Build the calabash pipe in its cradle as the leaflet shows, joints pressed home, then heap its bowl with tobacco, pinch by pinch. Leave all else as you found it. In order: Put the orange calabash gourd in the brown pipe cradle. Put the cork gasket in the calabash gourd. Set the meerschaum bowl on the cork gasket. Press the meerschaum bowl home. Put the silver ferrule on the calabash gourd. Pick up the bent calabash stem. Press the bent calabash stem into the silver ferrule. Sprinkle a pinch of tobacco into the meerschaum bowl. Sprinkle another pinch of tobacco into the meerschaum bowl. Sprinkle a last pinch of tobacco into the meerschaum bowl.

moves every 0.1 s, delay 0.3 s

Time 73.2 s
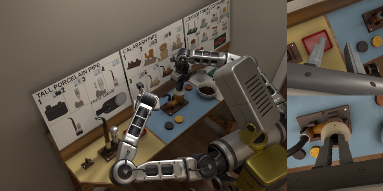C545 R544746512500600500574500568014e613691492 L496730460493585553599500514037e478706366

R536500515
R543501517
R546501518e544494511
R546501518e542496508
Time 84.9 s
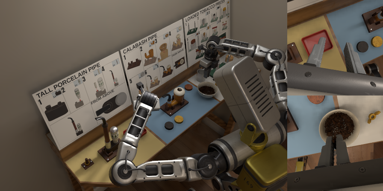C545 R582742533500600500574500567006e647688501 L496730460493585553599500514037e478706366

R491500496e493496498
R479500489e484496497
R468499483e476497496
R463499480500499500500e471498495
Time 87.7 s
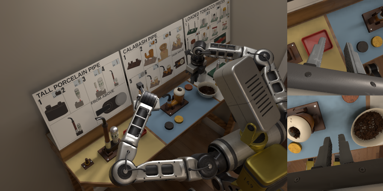C545 R566742523500600500574500568014e631687498 L496730460493585553599500514037e478705366

R524501511e519501501
R513500506
hold
hold
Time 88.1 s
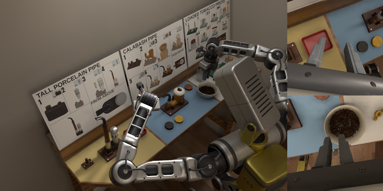C545 R582743530499600500574501568014e647687500 L496730460493585553599500514037e478706366

hold
R500512502500500500505
R501525505500500500515
R502537507
R501543508
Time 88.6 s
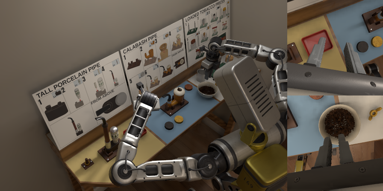C545 R584743531500600500574500568014e649687500 L496730460493585553599500514037e478705366

R501544505e495517507
R501539503
R500530501
R500521501500500500503
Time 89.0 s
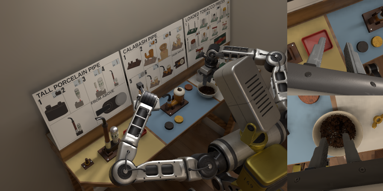C545 R584757534500600500574500568029e649694503 L496730460493585553599500514037e478705366

R500510500
hold
hold
R500502500500500500476
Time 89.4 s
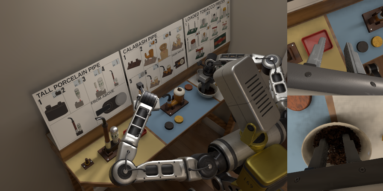C545 R585771534500600500574500568031e648699505 L496730460493585553599500514037e478706366

hold
hold
hold
R500498500
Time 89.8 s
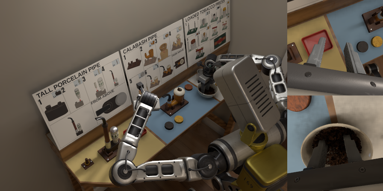C545 R585771534500600500574500568028e648699505 L496730460493585553599500514037e478705366

R500490500
R500480499
R499469498
R499462497
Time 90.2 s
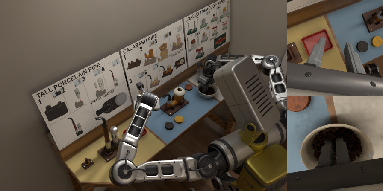C545 R585771534500600500574500568007e648699505 L496730460493585553599500514037e478706366

R498457495e499480493
R498456494e498479492
R499464495
R500475497
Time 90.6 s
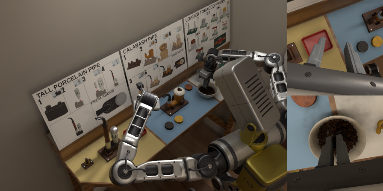C545 R584759534500600500574500568007e649695503 L496730460493585553599500514037e478705366

R500487499
hold
hold
hold
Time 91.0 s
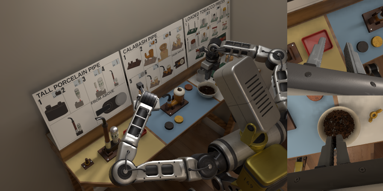C545 R584744532500600500574500568007e649688500 L496730460493585553599500514037e478705366

hold
hold
hold
R487500494
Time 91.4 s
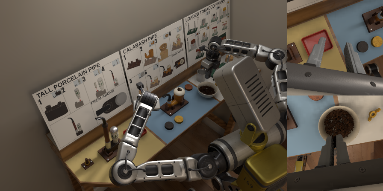C545 R584742532500600500574500568007e649687500 L496730460493585553599500514037e478705366

R473499487
R464499483
R461499481
R459499480e463498493
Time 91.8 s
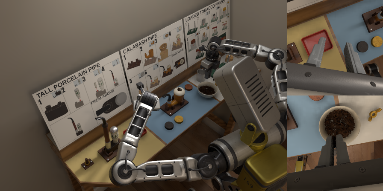C545 R582743531500600500574500568007e647687500 L497730460493585553599500514037e478706366

R458499480500500500500e460498490
R458499481e460501488
R459500481
R465502483500500500500
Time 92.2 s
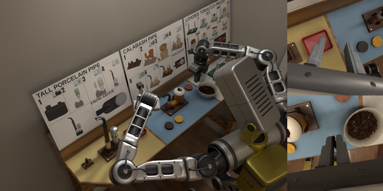C545 R565742523500600500574500568007e633687498 L496730460493585553599500514037e478705366

R472506486
R484511492
R494514498500500500507
R500510501
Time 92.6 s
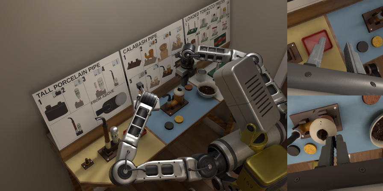C545 R548742515501600500574500568007e617688493 L496730460493585553599500514037e478706366

hold
hold
R500500500
hold
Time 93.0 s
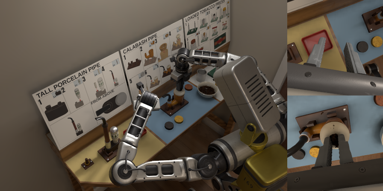C545 R544747513501600500574499568014e613691492 L496730460493585553599500514037e478706366

hold
R501491500
R503483501
R513485505
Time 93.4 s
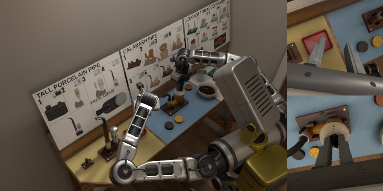C545 R544747513501600500574500568014e613691492 L496730460493585553599500514037e478706366

R525494510
R536499515e536491512
R543501517e542492513
R546501518e544496512
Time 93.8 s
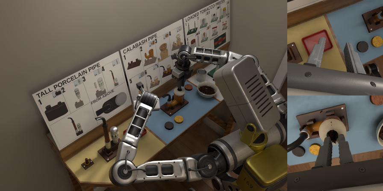C545 R546742514501600500574499568014e615689492 L496730460493585553599500514037e478706366

R546501518e543498509
R545501518e541499506
R544501517e538501504
R536501514e530502502
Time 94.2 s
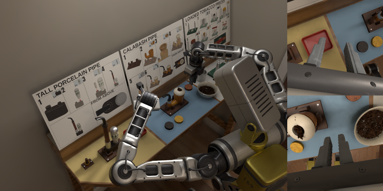C545 R564742521500600500574500568014e632686498 L496730460493585553599500514037e478705366

R525501510e521501500
R513501505
R504500502500500500500
hold
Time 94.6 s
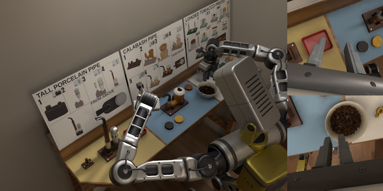C545 R582742528500600500574500568014e648686500 L496730460493585553599500514037e478706366

hold
R502511501500500500506
R504524501500500500516
R506537502
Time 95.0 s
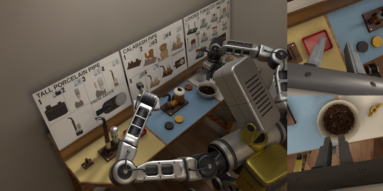C545 R585743529500600500574500568014e651687500 L496730460493585553599500514037e478706366

R506543503500500500519
R505544502
R503540501e501514505
R501530501e499509503
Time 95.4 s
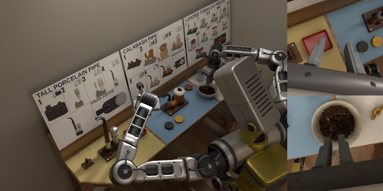C545 R587754530500600500574500568014e653690501 L496730460493585553599500514037e478706366

R500520500
R500510500
hold
hold
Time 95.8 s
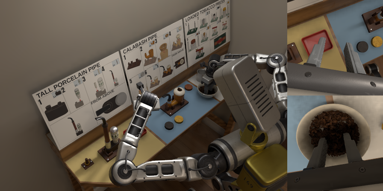C545 R588770530500600500574500568033e653697504 L496730460493585553599500514037e478705366

R500500500500500500475
hold
hold
hold
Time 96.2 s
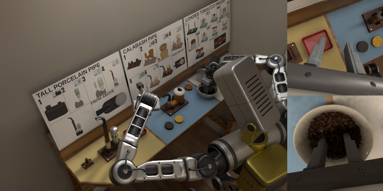C545 R588771530500600500574500568033e653698504 L496730460493585553599500514037e478705366

R500499500
R500491500
R499480500
R497469500
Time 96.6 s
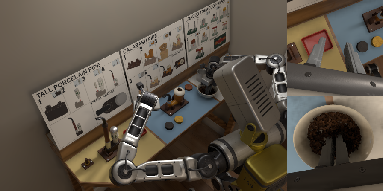C545 R588771530500600500574500568006e653698504 L496730460493585553599500514037e478705366

R494461501
R491457502
R490457502e490482493
R492465501
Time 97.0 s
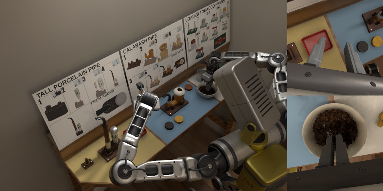C545 R588761530500600500573500568006e653695503 L496730460493585553599500514037e478705366

R495474501
R497487501
R499496500
hold
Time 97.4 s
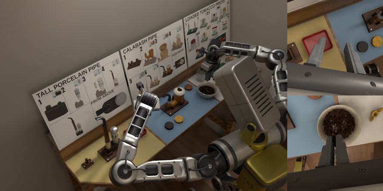C545 R584745531500600500574500568006e649688501 L496730460493585553599500514037e478705366

hold
hold
R488500495
R474499489
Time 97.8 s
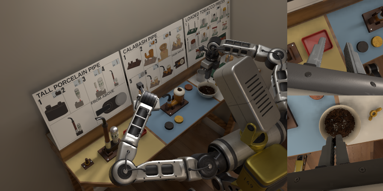C545 R584742531500600500574500568006e648687500 L496730460493585553599500514037e478705366

R464499484
R461499482500501501500
R460499481e465498493
R459499481e463498490
